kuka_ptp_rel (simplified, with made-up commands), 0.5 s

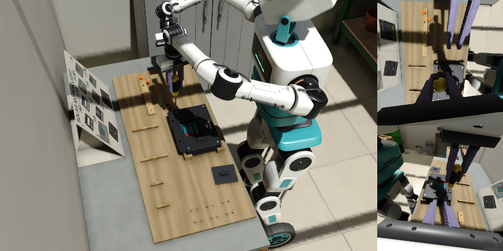R joints 76 68 -74 102 -49 71 -67, 427 -178 1048, -6 76 -64, 100 8 0, 20. L joints 110 -3 -98 69 -67 89 -5, 458 -72 1066, 0 0 -100, -97 -26 0, 33. Torso joints 394. Base. Camera 665 1165 2312, -13 -63 -76, -98 20 0

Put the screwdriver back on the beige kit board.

R: PTP_REL {A1 0.06, A2 -0.12, A3 -0.01, A4 0.17, A5 -0.13, A6 -0.12, A7 0.28}
L: PTP_REL {A1 1.43, A2 5.09, A3 2.27, A4 5.59, A5 0.47, A6 -1.96, A7 1.65}
L: GRIP(0.4)
